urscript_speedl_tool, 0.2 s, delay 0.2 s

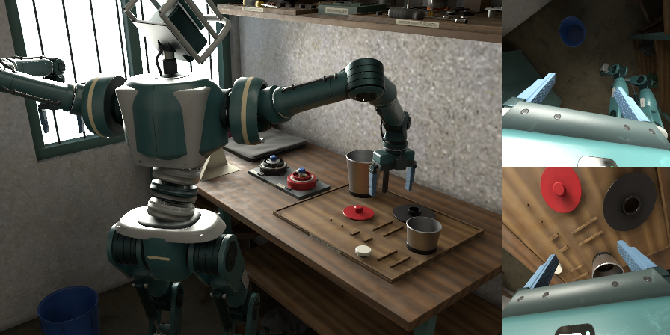R 396 631 1356, -1 100 0, 96 0 29, 110. L -644 494 1608, 0 100 -1, 100 0 -7, 110. Base. Camera 779, -1 38 93, 100 3 0

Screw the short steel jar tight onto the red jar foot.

speedl(in_tool([-0.208, 0.051, 0.039, -0.01, -0.03, -0.22]), a=5) # right
rq_move(0) # right
speedl(in_tool([0.000, 0.000, 0.000, 0.00, 0.00, 0.00]), a=5) # left
rq_move(0) # left
set_base([0.000, 0.000, 0.00])
